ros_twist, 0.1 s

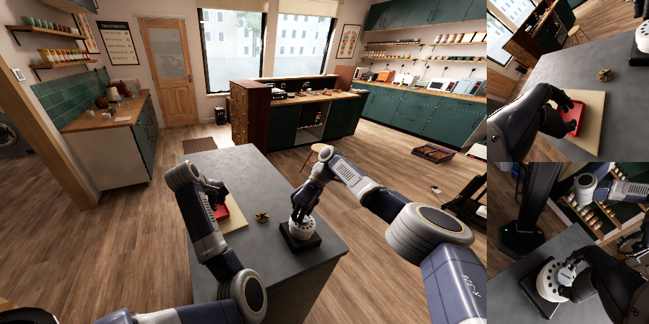R 570 -127 980, 0 0 -100, -72 70 0, 33, tips 14 22 124, 23 71 125, 5 69 125, -10 43 56, -22 41 51. L 546 189 1011, 0 0 -100, -97 23 0, 20, tips 15 -29 124, 24 -65 125, 6 -64 126, -10 -40 66, -22 -39 59. Base. Camera 123 15 1489, 83 15 -54, 17 -98 0

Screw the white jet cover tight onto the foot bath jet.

right_twist: {linear: {x: -0.003, y: 0.003, z: -0.032}, angular: {x: 0.00, y: 0.00, z: 0.00}}
right_gripper: {position: 0.018}
right_thumb: {thumb_x: 0.000, thumb_y: 0.000, thumb_z: 0.000}
right_index: {index_x: 0.000, index_y: 0.000, index_z: 0.000}
right_middle: {middle_x: 0.000, middle_y: 0.000, middle_z: 0.000}
right_ring: {ring_x: 0.000, ring_y: 0.000, ring_z: 0.000}
right_little: {little_x: 0.000, little_y: 0.000, little_z: 0.000}
left_twist: {linear: {x: 0.000, y: 0.000, z: 0.000}, angular: {x: 0.00, y: 0.00, z: 0.00}}
left_gripper: {position: 0.020}
left_thumb: {thumb_x: 0.000, thumb_y: 0.000, thumb_z: 0.000}
left_index: {index_x: 0.000, index_y: 0.000, index_z: 0.000}
left_middle: {middle_x: 0.000, middle_y: 0.000, middle_z: 0.000}
left_ring: {ring_x: 0.000, ring_y: 0.000, ring_z: 0.000}
left_little: {little_x: 0.000, little_y: 0.000, little_z: 0.000}
cmd_vel: {linear: {x: 0.000, y: 0.000}, angular: {z: 0.00}}
